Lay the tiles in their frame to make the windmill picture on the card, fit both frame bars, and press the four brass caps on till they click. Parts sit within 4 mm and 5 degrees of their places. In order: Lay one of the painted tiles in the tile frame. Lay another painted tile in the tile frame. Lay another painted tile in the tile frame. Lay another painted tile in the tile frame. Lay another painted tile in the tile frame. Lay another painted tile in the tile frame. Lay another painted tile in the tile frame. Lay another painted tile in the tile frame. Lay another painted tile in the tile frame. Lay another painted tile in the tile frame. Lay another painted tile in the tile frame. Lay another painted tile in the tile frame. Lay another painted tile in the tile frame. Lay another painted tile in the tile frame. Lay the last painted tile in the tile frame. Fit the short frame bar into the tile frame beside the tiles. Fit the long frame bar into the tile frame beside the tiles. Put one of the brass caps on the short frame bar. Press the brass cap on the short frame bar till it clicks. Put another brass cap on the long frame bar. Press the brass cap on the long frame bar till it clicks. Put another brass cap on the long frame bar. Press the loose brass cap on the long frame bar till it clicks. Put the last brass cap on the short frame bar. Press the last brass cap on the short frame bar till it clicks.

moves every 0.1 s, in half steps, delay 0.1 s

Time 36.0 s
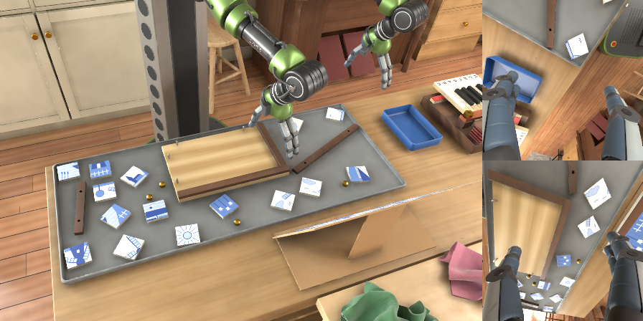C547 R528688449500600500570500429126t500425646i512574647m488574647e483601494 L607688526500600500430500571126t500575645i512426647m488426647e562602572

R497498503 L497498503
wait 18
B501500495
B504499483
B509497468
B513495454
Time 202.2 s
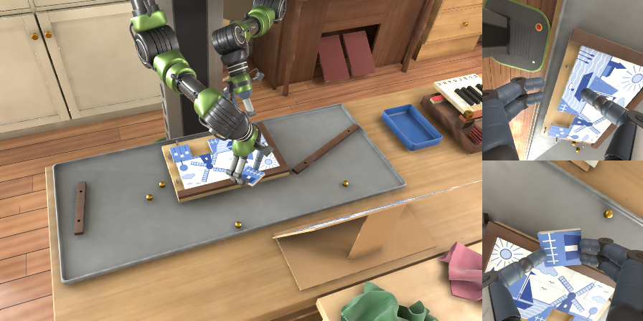C547 R519714436510598486427497432045t500469629i512531631m488531631e450656502 L506710496500600500554500416050t500534631i512467632m488467632e530668590

R577510492530590507500
R557506494520566508500
R534504495513542506500
R516502497506522504500
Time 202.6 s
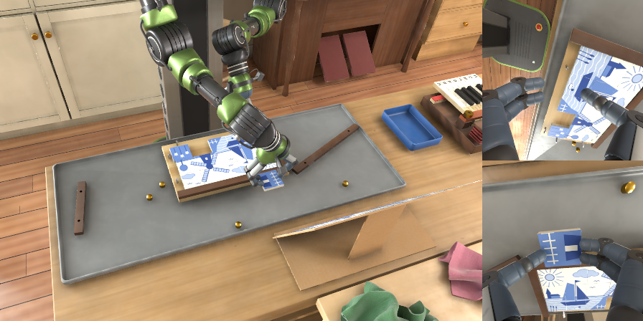C547 R530716435500600499405499470045t500469629i512531631m488531631e458649497 L506710496500600500554500416050t500534631i512467632m488467632e530668590

hold
hold
hold
hold
hold
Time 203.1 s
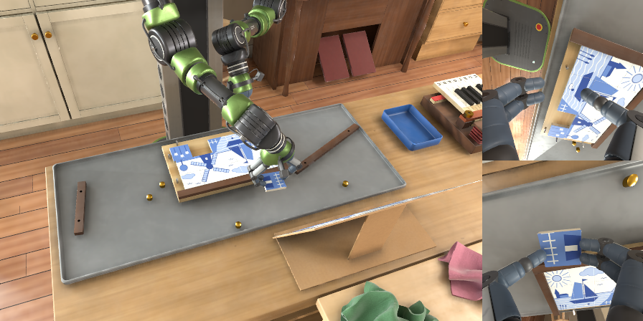C547 R531717435499600500403499474045t500469629i512531631m488531631e459649496 L506710496500600500554500416050t500534631i512467632m488467632e530668590

R498498501 L498500501
R496498501 L496500501
hold
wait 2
R499528504502500499500
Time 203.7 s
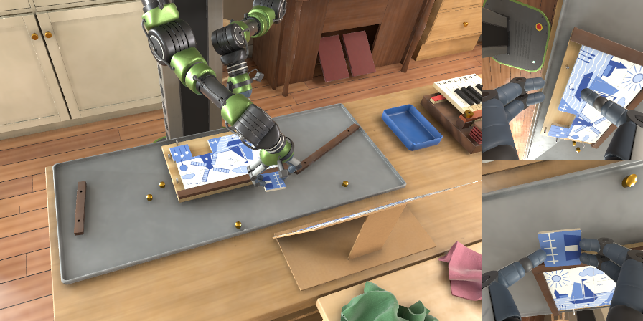C547 R530717435499600500403499474045t500469629i512531631m488531631e459649496 L506710496500600500554500416050t500534631i512467632m488467632e530668590

R500556506
R499566504
R499554503499500498500
R501536502
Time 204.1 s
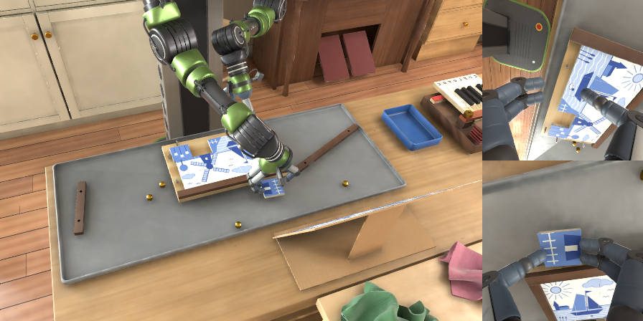C547 R531727435499600501403499474045t500469629i512531631m488531631e461647494 L506710496500600500554500416050t500534631i512467632m488467632e530668590

R499522503
R499512503
R499506503t500508497i500493498m500494498
Rt500503499i500497499m500498499
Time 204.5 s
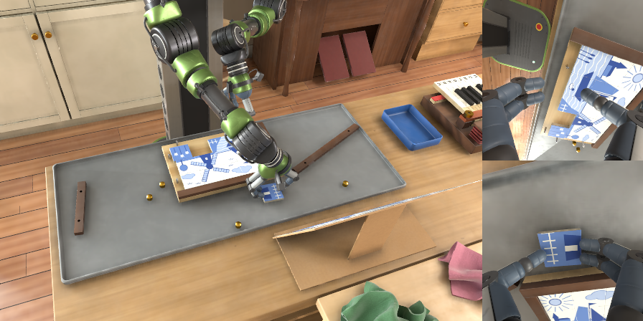C547 R531730435500600500403500474045t500469629i512531631m488531631e461646493 L506710496500600500554500416050t500534631i512467632m488467632e530668590

R498496501t500499500i500501500m500501500
R498494501t500498502i500502502m500502502
R498488501
R499480503i500502501
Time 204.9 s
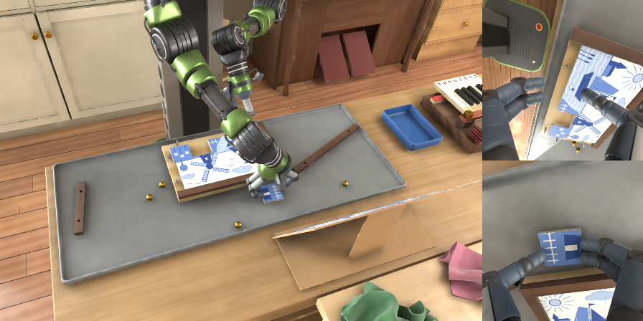C547 R531730435500600500403500474048t500467630i512533632m488533632e461646494 L506710496500600500554500416050t500534631i512467632m488467632e530668590

R499468503t500499501
R499452503
R499442503
R498446501
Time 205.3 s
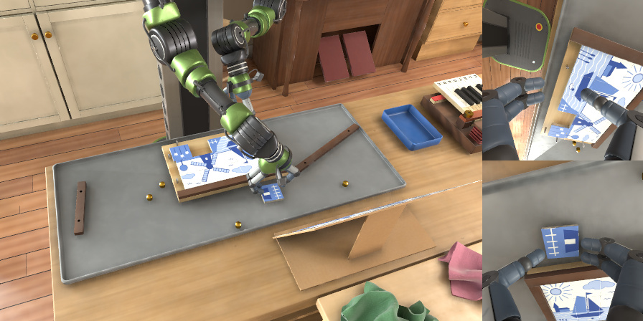C547 R531722435500600500403500474050t500466631i512533632m488533633e459648496 L506710496500600500554500416050t500534631i512467632m488467632e530668590

R499458503
R499474503
hold
hold
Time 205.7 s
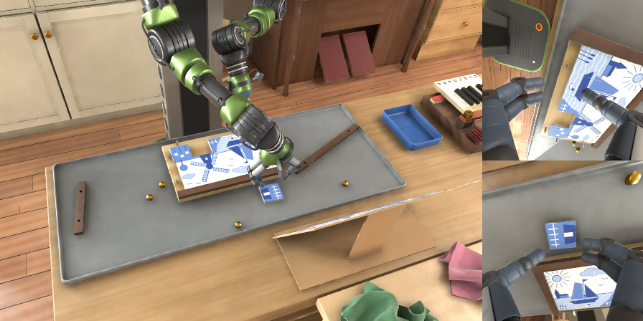C547 R531717435500600500403500474050t500466631i512533632m488533633e459649497 L506710496500600500554500416050t500534631i512467632m488467632e530668590

hold
R492496501499494498500t500504498i500496498m500496498 L499498498497494499500
R480494498497484497500t500507499i500493499m500494499 L503498495496486499500
R448492494491462492500t500503499i500498499m500498499 L506496486492466502500
R413488490484438490500t500503499i500497499m500499499 L509496476487442506500
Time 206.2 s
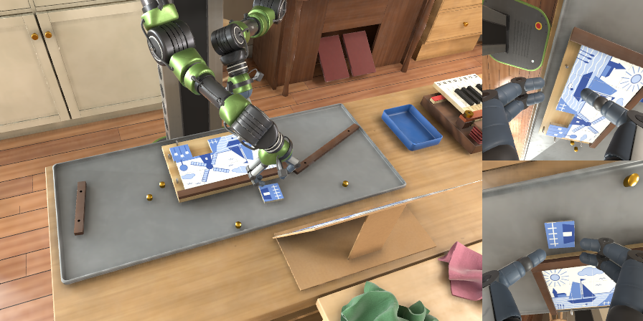C547 R529716435501600499405501468042t500471630i512529631m488529631e456650497 L506710496500600498558499419050t500534631i512467632m488467632e530668589

R372484487471412488500t500505499i500494499m500494499 L514494464482416510500
R347478482459394490500t500505500i500495500 L517492457477400514500
R333478483449386498500i500496500 L523490453474390517500
R329478484441386506500t500504499i500497499m500497499 L524488452471388522500
